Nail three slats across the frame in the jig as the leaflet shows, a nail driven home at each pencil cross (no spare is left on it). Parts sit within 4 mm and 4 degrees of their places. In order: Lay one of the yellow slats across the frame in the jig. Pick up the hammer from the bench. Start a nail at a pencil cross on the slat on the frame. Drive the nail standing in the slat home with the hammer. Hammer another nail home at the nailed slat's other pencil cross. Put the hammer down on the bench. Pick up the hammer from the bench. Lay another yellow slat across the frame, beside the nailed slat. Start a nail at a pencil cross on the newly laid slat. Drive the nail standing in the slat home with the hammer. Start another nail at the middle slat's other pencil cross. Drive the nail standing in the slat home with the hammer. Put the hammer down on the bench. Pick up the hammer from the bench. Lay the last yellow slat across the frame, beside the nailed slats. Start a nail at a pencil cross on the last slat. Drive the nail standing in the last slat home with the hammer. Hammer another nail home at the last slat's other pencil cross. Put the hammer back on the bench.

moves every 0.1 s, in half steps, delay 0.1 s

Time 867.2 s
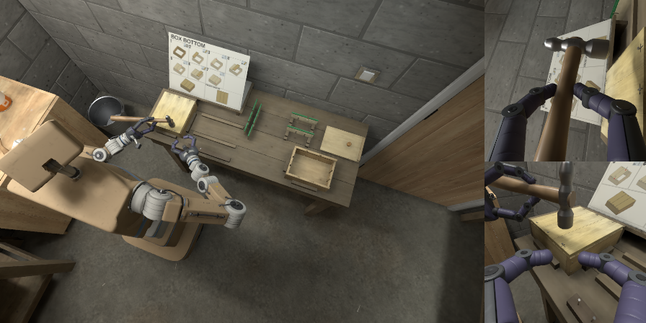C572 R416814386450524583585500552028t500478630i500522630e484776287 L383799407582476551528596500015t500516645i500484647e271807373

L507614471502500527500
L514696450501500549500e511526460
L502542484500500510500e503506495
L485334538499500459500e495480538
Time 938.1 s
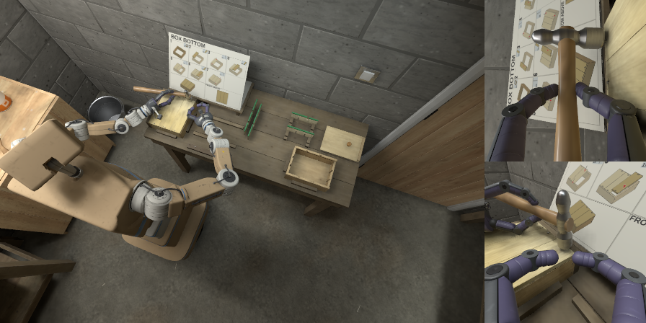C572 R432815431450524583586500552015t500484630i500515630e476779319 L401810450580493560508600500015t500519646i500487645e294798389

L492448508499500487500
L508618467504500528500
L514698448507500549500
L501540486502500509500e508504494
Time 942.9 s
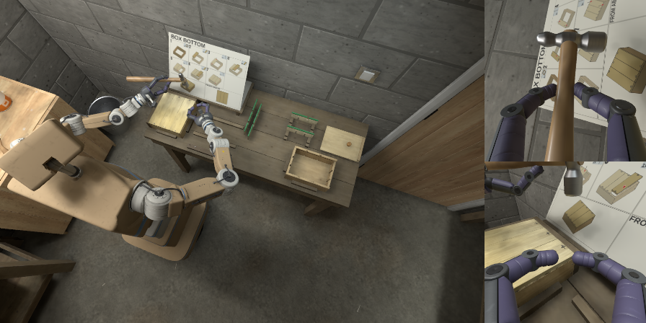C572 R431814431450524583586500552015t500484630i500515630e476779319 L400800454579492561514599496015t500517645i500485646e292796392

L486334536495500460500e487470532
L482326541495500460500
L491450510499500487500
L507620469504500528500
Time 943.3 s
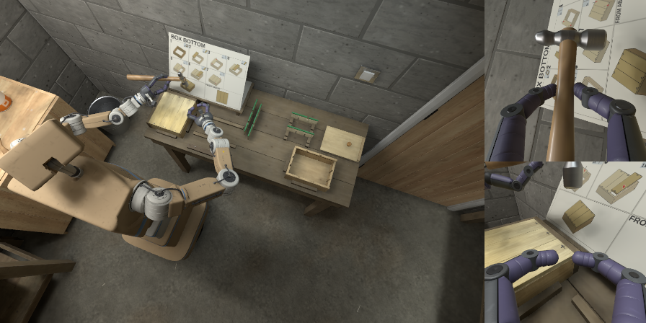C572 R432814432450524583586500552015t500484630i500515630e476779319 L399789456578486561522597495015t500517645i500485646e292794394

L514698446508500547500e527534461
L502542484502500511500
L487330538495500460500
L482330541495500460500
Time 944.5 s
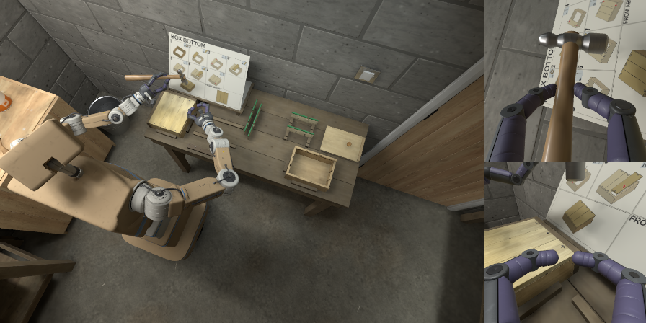C572 R432815431450524583586500552015t500484630i500515630e476779319 L399788455578484561523597496015t500516645i500484646e292795393

L497496495502500498500
hold
hold
L511624468501500531500e514516483
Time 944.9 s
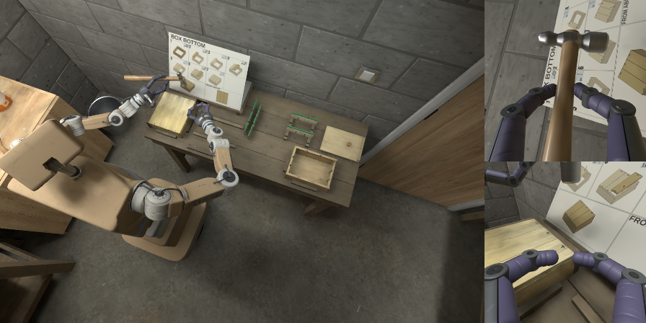C572 R432815431450524583586500552015t500484630i500515630e476779319 L398789454578482561523597500015t500516645i500484646e291795392

L519712445502500552500e528530465
L502548484500500510500
L481334537497500460500i500540476
L479332538499500461500i500538477
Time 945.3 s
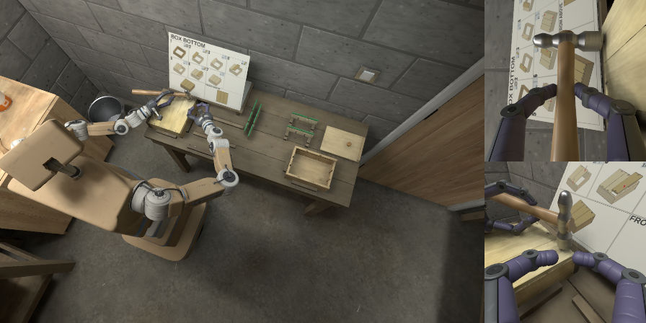C572 R432815431450524583586500552015t500484630i500515630e476779319 L401810449579495561506600500015t500517646i500485646e294799388

L490450508501500488500
L509618469502500527500e514516483
L520698449503500548500
L503536486500500508500
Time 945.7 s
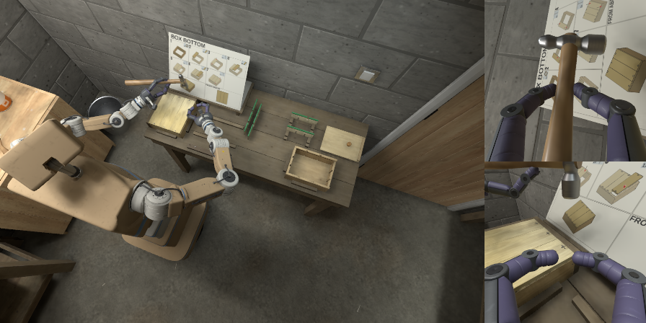C572 R431815431450524583586500552015t500484630i500515630e476779319 L400808450579494560508600500015t500516645i500484646e294799388

L482336535497500460500t500474487i500540475e483470531
L478326540499500459500
L492450508501502488500
L509618469502500527500
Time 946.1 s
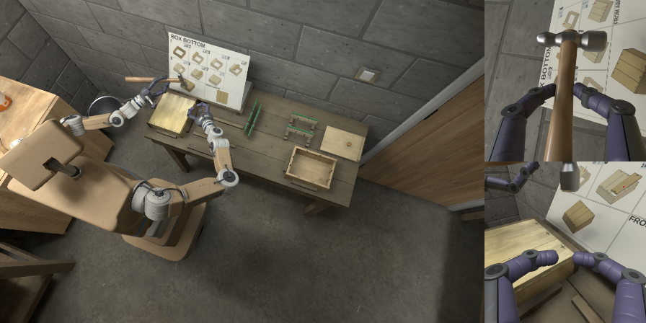C572 R431814432450524583586500552015t500484630i500515630e476779319 L398790454578483561522598500015t500517646i500485646e291795392

L518698449501500549500
L502538484500500510500t500472485i500537477e507506495
L484336535499500459500e486468536
L480330541499500459500e488468534
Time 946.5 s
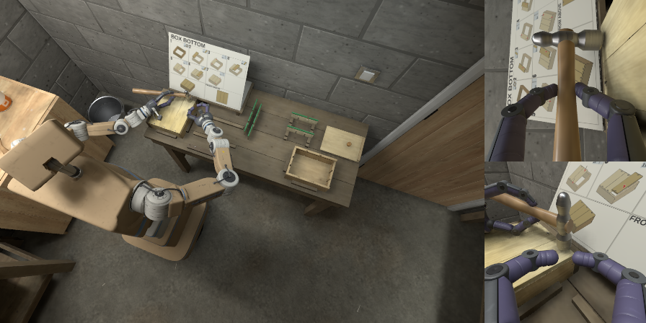C572 R432815431450524583586500552015t500484630i500515630e476779319 L400804450579492561510600500016t500517646i500485646e292796391

L490446510499500485500
L510618467502500529500
L518696449503500550500
L502544484500500510500e508506494
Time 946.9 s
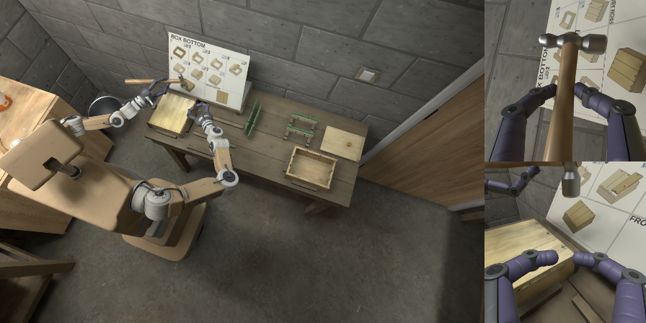C572 R431815431450524583586500552015t500484630i500515630e476779319 L399799452579489561514599500015t500517646i500485646e292797390

L484336535497500458500e486466536
L480330541499500459500e488466534
L489434512e498488510
L498520491501500504500
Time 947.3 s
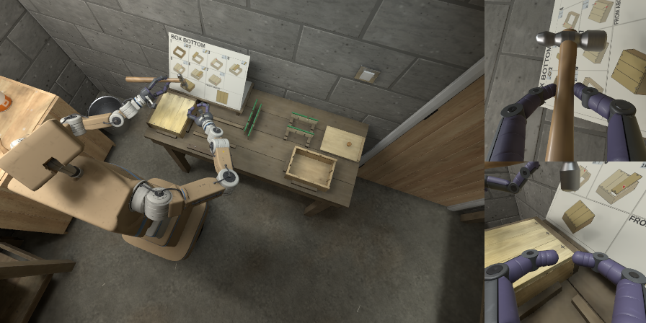C572 R432814432450524583586500552015t500484630i500515630e476779319 L398790454578483561522598499015t500517645i500485646e291795393

L502550484501500513500
L502560482501500515500
L504552484501500513500
L502528490
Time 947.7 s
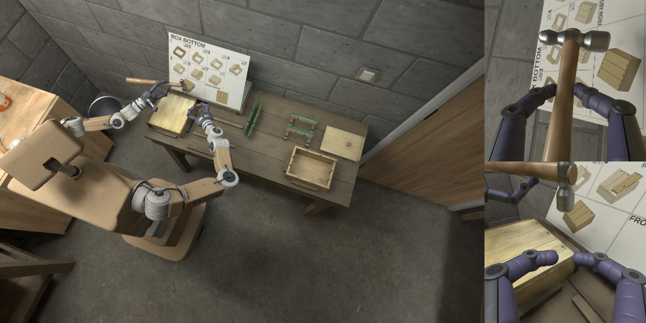C572 R431815431450524583586500552015t500484630i500515630e476779319 L399799451579489561514599500015t500517645i500485646e291797391

L499506494
hold
hold
hold
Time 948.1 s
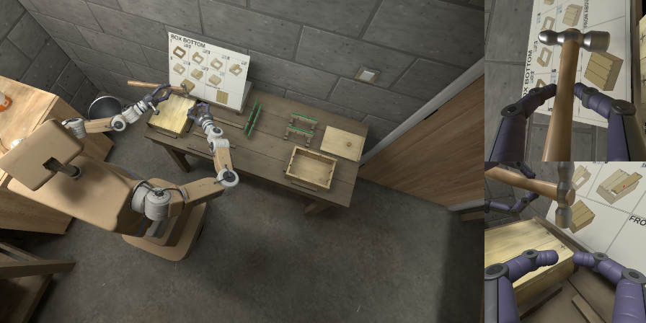C572 R432815431450524583586500552015t500484630i500515630e476779319 L400803450579491560511599500015t500517645i500485646e292798390

hold
L493468505500500492500
L490442510500500484500
L489430512501500478500
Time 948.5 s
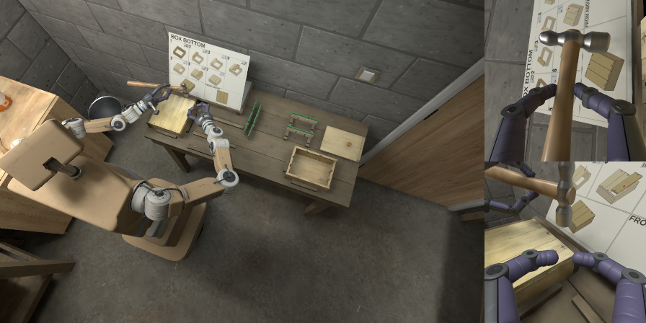C572 R432815431450524583586500552015t500484630i500515630e476779319 L399799451579488561515599500015t500517645i500485646e291797390

L490436510503500480500
L493458505501500488500
L496482499501500494500
L498494498
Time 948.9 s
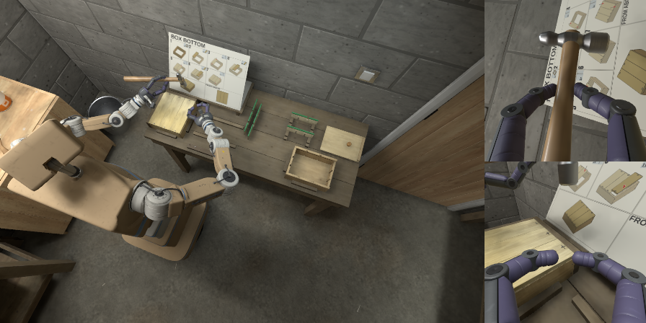C572 R431815431450524583586500552015t500484630i500515630e476779319 L397789453577480560525597500015t500517645i500485646e291796391

hold
L499516494499500504500e503498503
L511624468499500531500e512514484
L519700451501500549500e528528465
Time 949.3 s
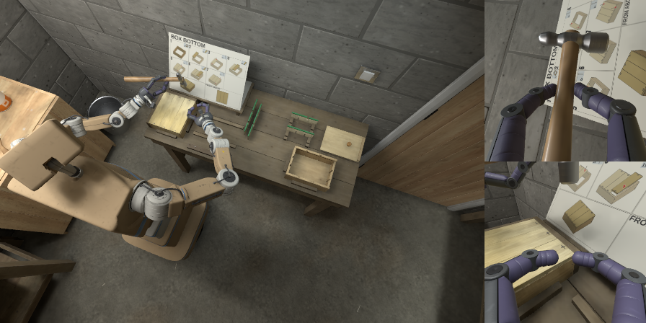C572 R431815431450524583586500552015t500484630i500515630e476779319 L398791453577481560524597501015t500517645i500485646e291796391

L504544484500500510500
L482334535499500459500t500474487i500540475
L479332538501500459500t500472486i500538477
L490452508501500488500t500473486i500540475
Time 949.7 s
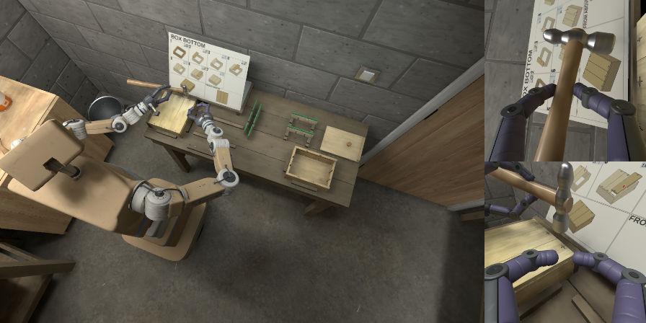C572 R432815431450524583586500552015t500484630i500515630e476779319 L399797451578485561519598501015t500516645i500484647e292798390

L509616469500500529500i500538477e512514482
L520696449501500549500e528526467
L501542486500500510500e508506494
L481334537499500459500e485474531
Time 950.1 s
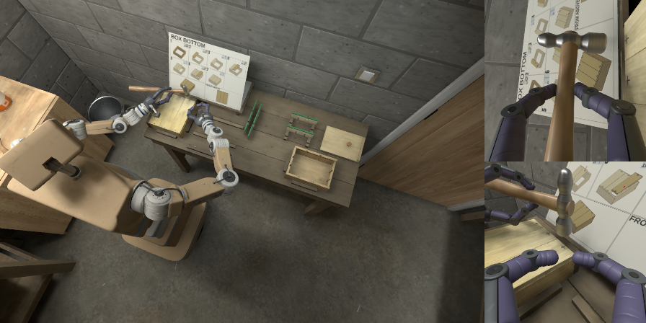C572 R431815431450524583586500552015t500484630i500515630e476779319 L400813448580495560505600501015t500516645i500484646e294799387

L478332540502500457500
L490442510501500486500i500540475
L511618468500500529500
L520696449501500548500e529530464
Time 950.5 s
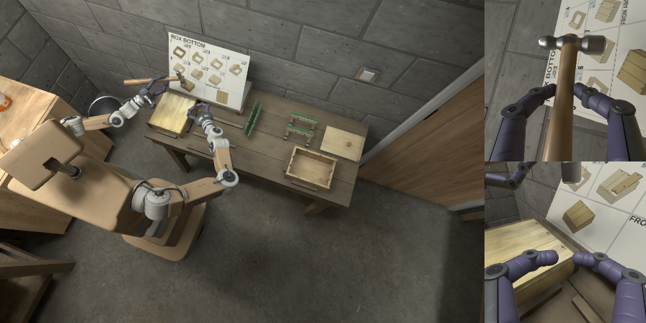C572 R431815432450524583586500552015t500484630i500515630e476779319 L398791453577481561523597501015t500516645i500484646e291796391

L501540486500500508500e508504494
L482338535499500461500e485472531
L479330538499500459500e487470532
L489432512e500488510
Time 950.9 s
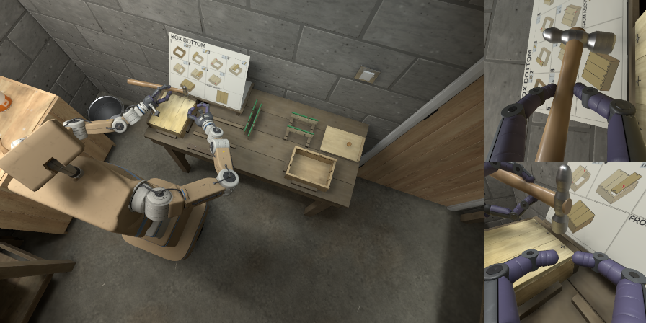C572 R432815431450524583586500552015t500484630i500515630e476779319 L399798451578485561518598500015t500516645i500484647e292797390

L498518491501500504500
L504552484501500513500
L504562482501500515500
L504550484501500513500
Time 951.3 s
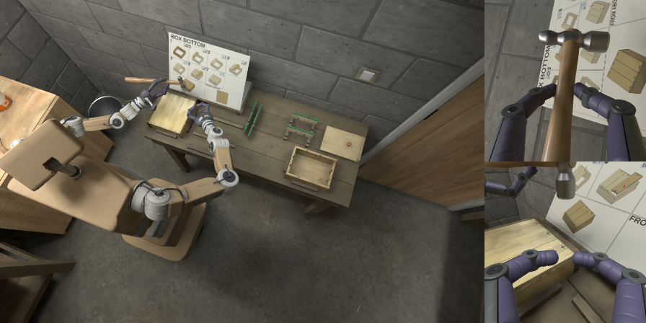C572 R431815431450524583586500552015t500484630i500515630e476779319 L398796452578484560520598500015t500516645i500484646e291797391

L500528490
L497508495500500502500
hold
hold
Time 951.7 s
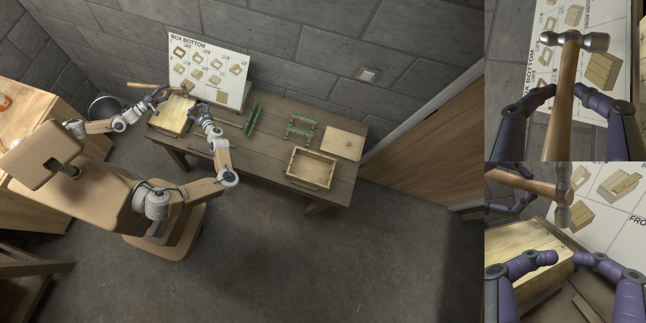C572 R432815431450524583586500552015t500484630i500515630e476779319 L399804450579489560513599501015t500516645i500484646e292798389

R505494487494512499500t500494500i500506500 L477488493500498500500
R512492476488524497500t500483501i500518502e518490477 L454482487500496502500
R513488472486528497500t500480507i500522508 L444480483499496504500
R514488474486528497500t500483508 L444482485499496504500
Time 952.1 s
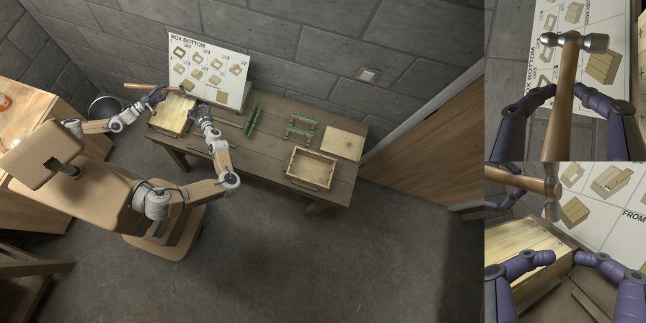C572 R433814429457528586590501544026t500478630i500521631e478778316 L394802449578490562512599501015t500516645i500484646e286798389

R514492474486528499500 L447480488502494502500
R516490473486528499500i500503502 L447482488502494502500e452488501
R514490474486528497500 L448482486499496504500e452486501
R514490474486530497500 L446480486499496504500e453488498
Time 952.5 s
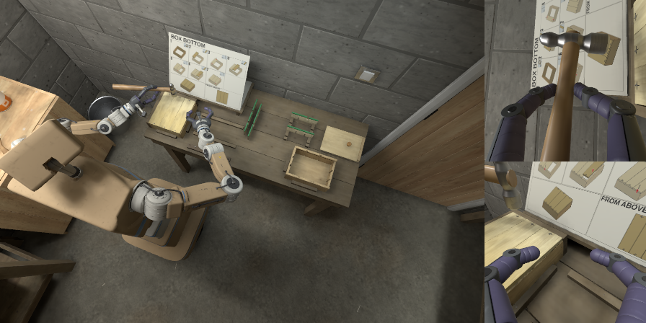C572 R437813424476538589597504524060t500461638i500538638e481776312 L383799446576494565508600501015t500516645i500484646e275797389

R514490474486530497500 L448482486500496502500e456490494
R514490474486528497500e496504507 L448482486502494502500e457488492
R512490476486528497500e479538503 L446482486502494502500
R512490476486528497500e449582501 L448482486500496502500
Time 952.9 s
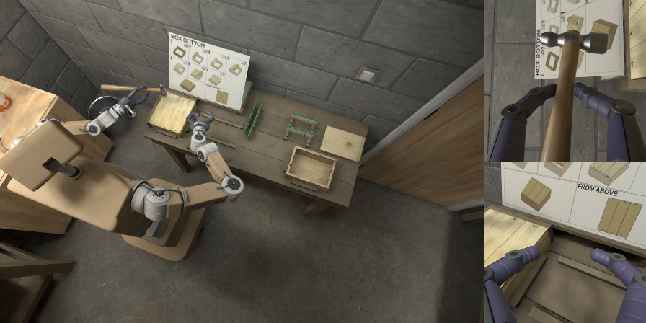C572 R441812418497547588600503502060t500461638i500538639e481776311 L371796443574497567504600500015t500516645i500484646e264794388

R514490476486528497500e418608508 L448482486499496504500
R518492475486528499500e397608518 L452482487499494504500
R515498481490520500500e422568517 L469488491
Re467524509
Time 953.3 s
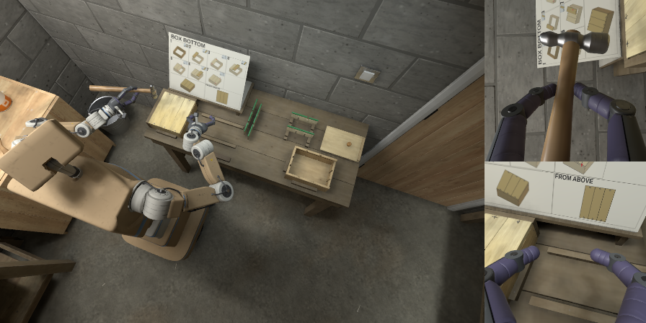C572 R445810414514555582598501482060t500461638i500538639e467795312 L360793440571500570500600499015t500516645i500484646e254791386

hold
hold
hold
hold
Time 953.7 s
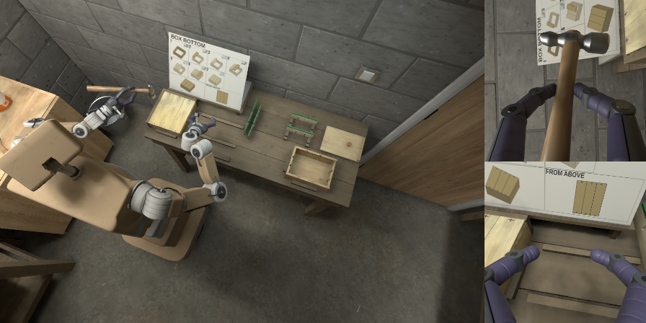C572 R446810413518557580598500478060t500461638i500538639e462798313 L359793440571501570500600499015t500516645i500484646e253790385

R498490498e480512499 L498490498502500498500e502506492
R500478498e442526495 L500478498e503506476
R498462498e414522491 L500462498e506498466
R499448496e403508494 L499448496e506490464
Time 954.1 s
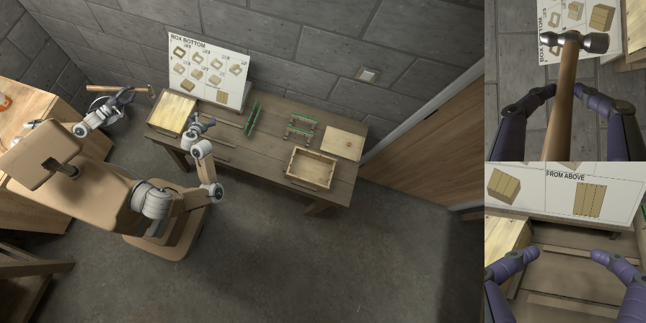C572 R446809413517557580598500479060t500461638i500538639e456802312 L359791440571500570500600500015t500516645i500484646e253791383

R501442496e403494500 L498444498e508486467
R501444496e416482499 L500446498e511484470
R501452496e451472491 L500456498e513484470
R503466497e477470482 L500468498e513488468
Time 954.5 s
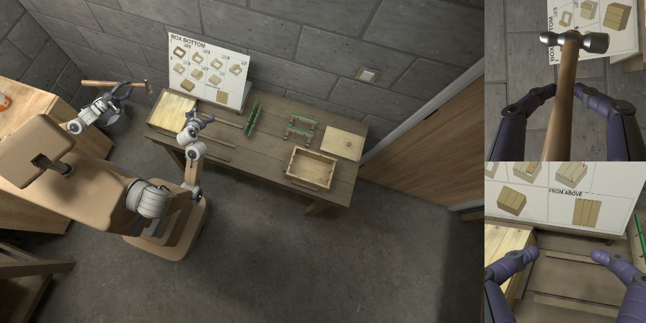C572 R446798413517558580598501479060t500461638i500538639e433801312 L359781440571500570500600500015t500516645i500484646e255788375

Re484486488 L501484496e513502472
Le510510484
hold
hold
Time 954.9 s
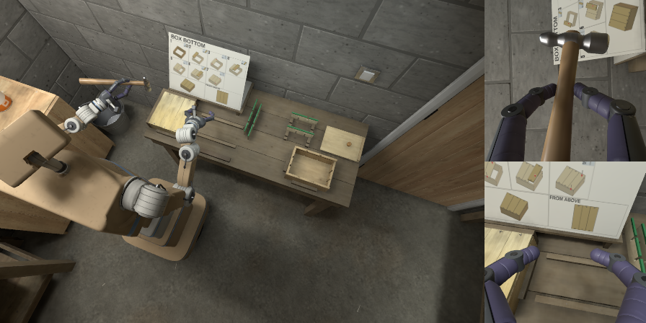C572 R446795413517558580598501479060t500461638i500538639e428798310 L359777440571500570500600500015t500516645i500484646e257787370

hold
hold
B500497500
B499492500
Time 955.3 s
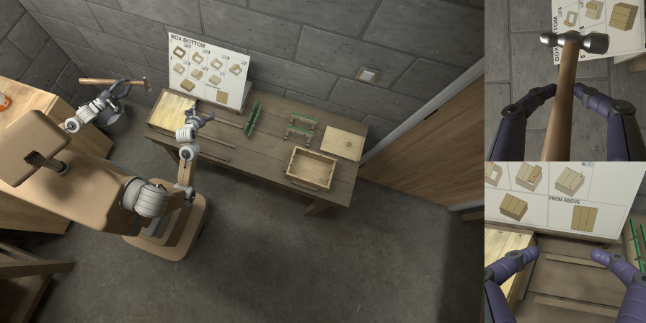C572 R446794413518557580598500478060t500461638i500538639e428798310 L359777440571500570500600500015t500516645i500484646e257788370

B499487500
B499482500
B498476500
B497471500
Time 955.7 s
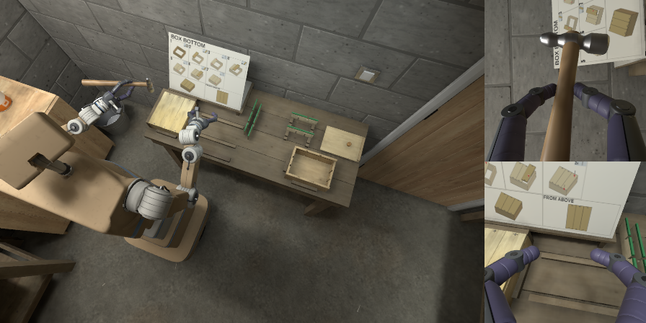C572 R451794411518557580598500478060t500461638i500538639e433798308 L363777438571500570500600500015t500516645i500484646e262788367

B497467500
B497462499
B497456499
B496452500
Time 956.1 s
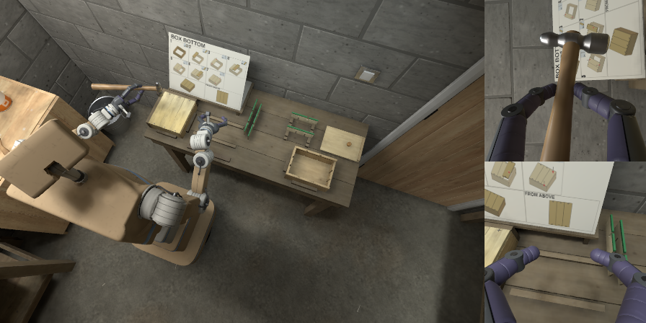C572 R463794404518557580598500478060t500461638i500538639e446798301 L376777432571500570500600500015t500516645i500484646e275788361

B496449500
B496446499
B495441499
B494438500
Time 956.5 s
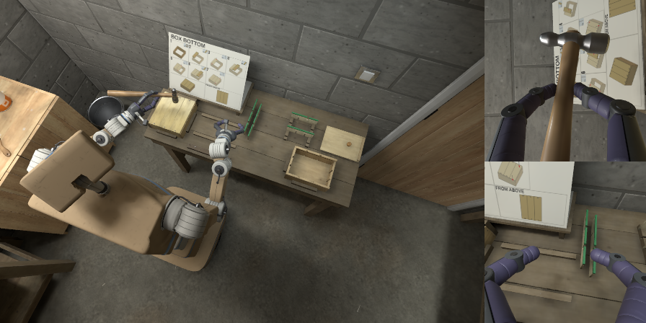C572 R484794395518557580598500478060t500461638i500538639e466798292 L396777422571500570500600500015t500516645i500484646e295788352

B494436500
Lt500473486i500539474 B495435499
B495431499
B494429500
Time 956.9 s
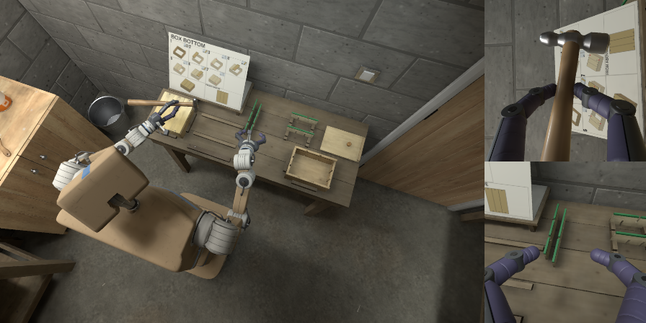C572 R509794382518557580598500478060t500461638i500538639e491798280 L422777410571500570500600500015t500516645i500484646e320788340

B494427500
B494427499
B494428499
B494425499
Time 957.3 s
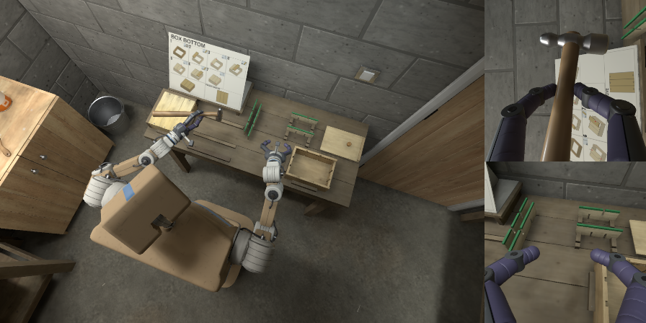C572 R538794369518557580598500478060t500461638i500538639e519798266 L451777397572500570500600500015t500516645i500484646e348788327

B494427500
B494429500
B494429499
B494430499
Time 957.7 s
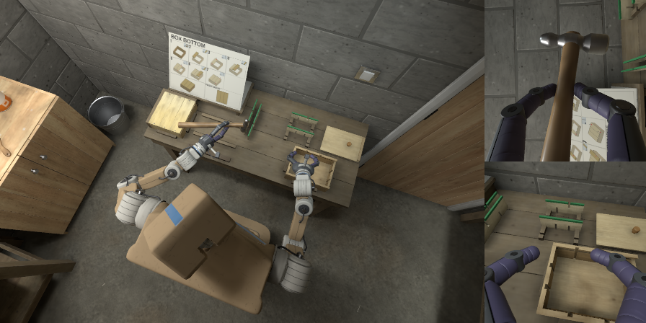C572 R567794355518557580598500478060t500461638i500538639e548798253 L480777383572500570500600500015t500516645i500484646e377788313

B494431500
B495434500
B495436499
B495441499
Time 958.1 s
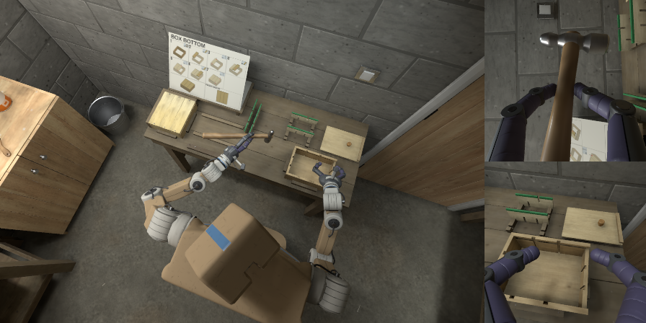C572 R597794340518557580597500478060t500461638i500538639e582798237 L510777368572500570500600500015t500516645i500484646e411788298

B495442500
B496446500
B496450500
B496454500
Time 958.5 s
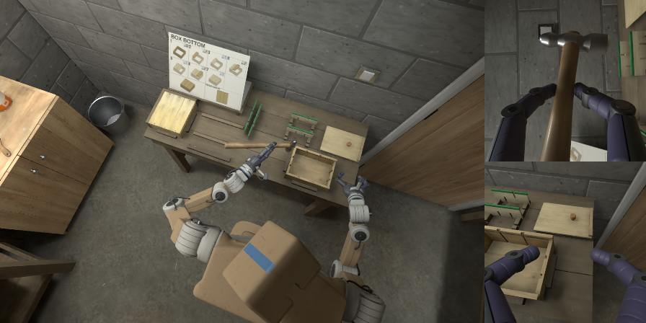C572 R617794331518557580597500478060t500461638i500538639e598798228 L530777359572500570500600500015t500516645i500484646e427788290

B496459499
B497463499
B498468500
B498473500
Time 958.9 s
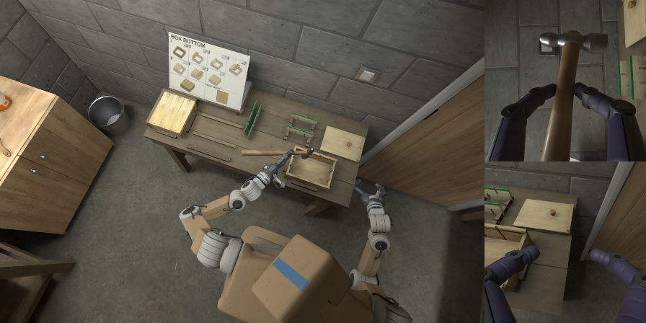C572 R634794323518557580597500477060t500461638i500538639e615798220 L547777351572500569500600500015t500516645i500484646e444788282

B498477500
B498482500
B499488500
B500494500
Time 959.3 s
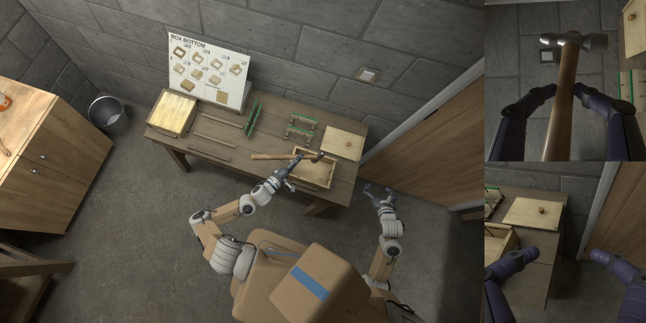C572 R643794318518557580597500477060t500461638i500538639e624798216 L556777346572500569500600500015t500516645i500484646e453788277

hold
hold
hold
hold
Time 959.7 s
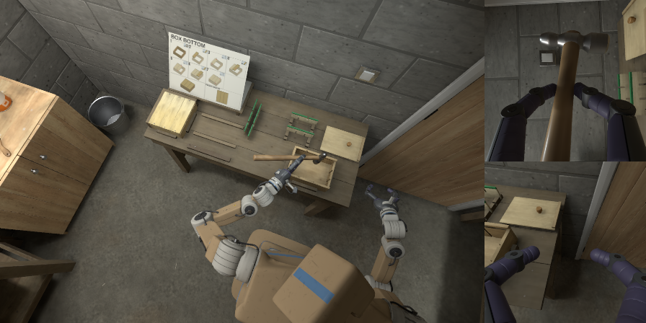C572 R644794318518557580597500477060t500461638i500538639e626798215 L557777346572500569500600500015t500516645i500484646e455788277

hold
hold
hold
hold
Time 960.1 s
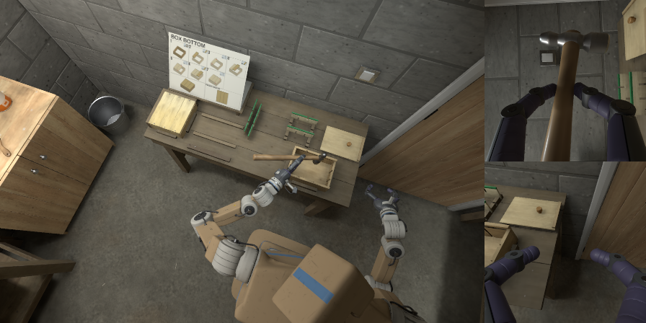C572 R644794318518557580597500477060t500461638i500538639e626798215 L557777346572500569500600500015t500516645i500484646e455787277

Le497492512
Le493486521
L498498498e493482523
L476514517495494495500e488488509
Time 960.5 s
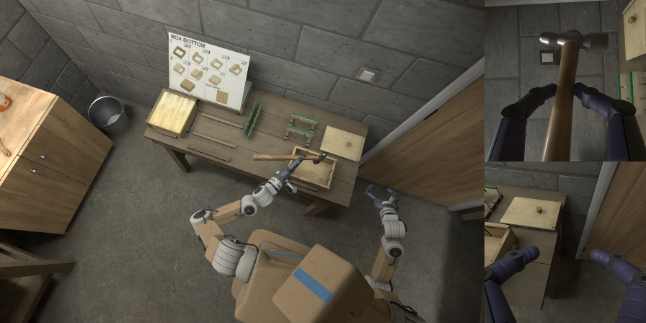C572 R644794318518557580597500477060t500461638i500538639e626798215 L557777346572500569500600500015t500516645i500484646e454786279

L448532539490484490500e483494494
L431544552489480487500e483498486
L430546554487480487500
L430548554486480489500
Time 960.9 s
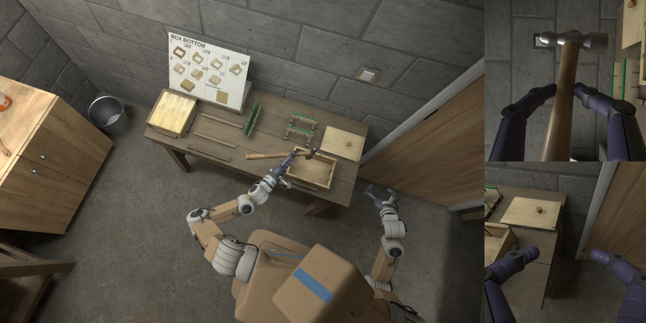C572 R644794318518557580597500477060t500461638i500538639e626798215 L548784354565500576506600495015t500517645i500485646e450784278

L433546552487478487500
L433544552487478487500
L433546552487478487500t500474487
L438546547486478489500
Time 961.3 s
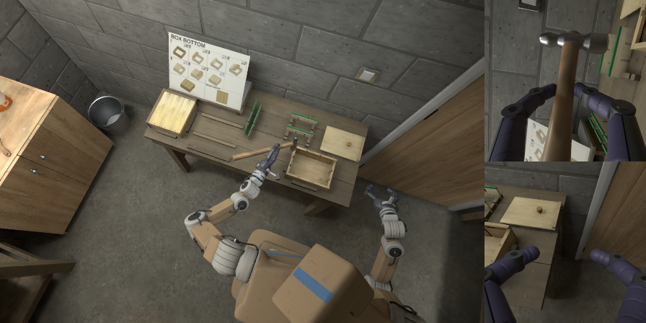C572 R644794318518557580597500477060t500461638i500538639e626798215 L532795366553503585517598486015t500517645i500485646e449785276

L447550541486476489500
L474540525488472489500
L496528507492468492500
L511524496491466494500e576536489
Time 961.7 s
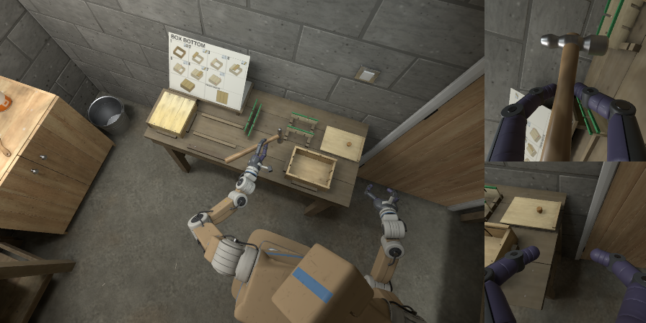C572 R644794318518557580597500477060t500461638i500538639e626798215 L521806376537508592528594480015t500517645i500485646e454788274

L518524492491464494500e588534491
L521526490491464494500
L519526490491466494500
L516526491490468490500
